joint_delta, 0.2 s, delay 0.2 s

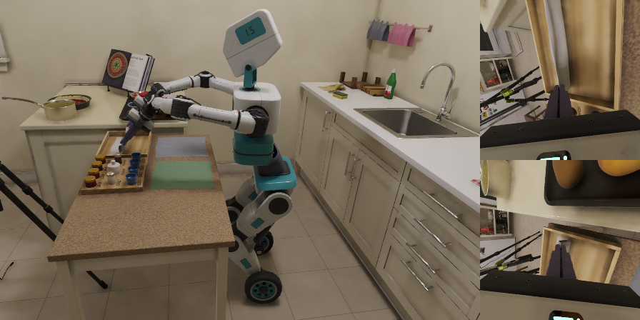R joints 98 38 -102 79 -108 52 -48, 712 -219 85, 64 9 -76, -76 -10 -65, 2. L joints 101 4 -107 69 -113 68 -9, 679 16 85, 64 9 -77, -76 -11 -64, 2. Torso joints 255. Base. Camera 179 1539 744, -5 -90 -44, -100 3 4

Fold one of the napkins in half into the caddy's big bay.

R490526491551465493539498 L495509489548480505546498 B500500500
